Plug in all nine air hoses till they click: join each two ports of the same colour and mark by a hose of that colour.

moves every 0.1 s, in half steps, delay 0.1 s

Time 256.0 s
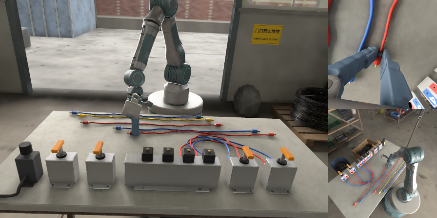C523 R474641496505596473516473405013e500502562

R502504499500500500494
hold
hold
hold
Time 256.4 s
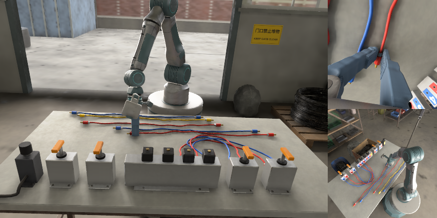C523 R474641496505596473516473405013e500502562

hold
hold
R502486499500496500500
R502464499500490500500
R501436493503478501500
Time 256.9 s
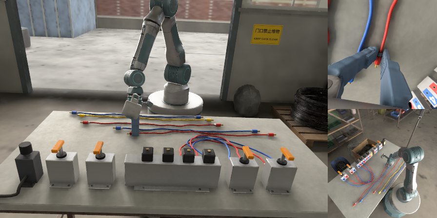C523 R474640495505596473517473405013e501502563

R499420487505470502500
R494434472508462503500
R490462458508460503500
R488486450508460503500
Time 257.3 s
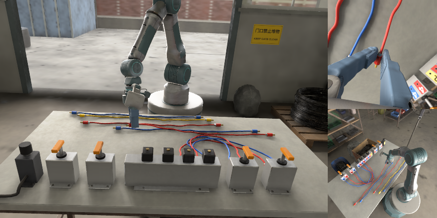C523 R473627491509597479538477410013e503501565

R489492448506460504500
R489492448506460504500
R487492449504460505500
R487494447504462505500
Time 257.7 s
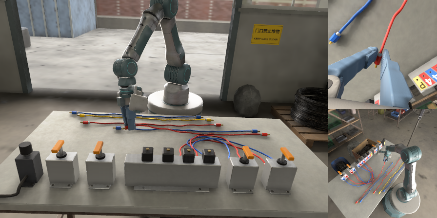C523 R470625480511598487562483423013e499506555

R487494447504462505500
R487494447505460506500
R487494447503460507500
R487494447503460507500
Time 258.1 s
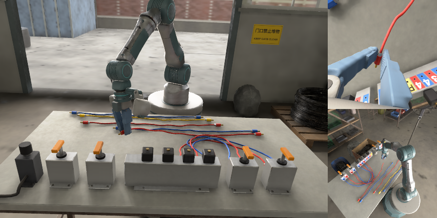C523 R467625469510599493581488443013e497512546

R487492447503460507500
R487492447503462507500
R487494447502462508500
R487496447502460508500
